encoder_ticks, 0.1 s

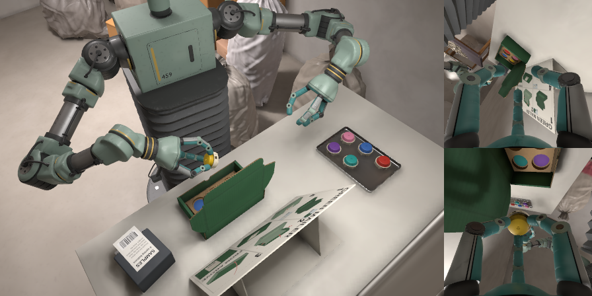R joints 54 50 -47 130 -113 67 79, 432 -60 210, 23 81 -53, -91 38 19, 33, tips 0 -23 146, 24 13 147, -20 12 146. L joints 51 72 -40 111 -87 89 85, 421 266 200, 9 -72 -69, 24 69 -68, 53, tips 0 34 146, 30 -17 147, -30 -17 147. Torso joints 353. Base. Camera 960 -227 937, -58 24 -78, 44 89 -5
2666,2615,1512,3525,765,2806,2950,33,0,-23,146,24,13,147,-20,12,146,2632,2869,1592,3316,1054,3058,3021,53,0,34,146,30,-17,147,-30,-17,147,353,0,0,2048

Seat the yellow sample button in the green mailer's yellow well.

2772,2594,1430,3515,674,2948,3007,19,1,-12,142,8,2,139,-9,6,142,2683,2898,1537,3284,926,3144,2945,53,0,35,146,29,-16,147,-30,-17,147,353,0,0,2048
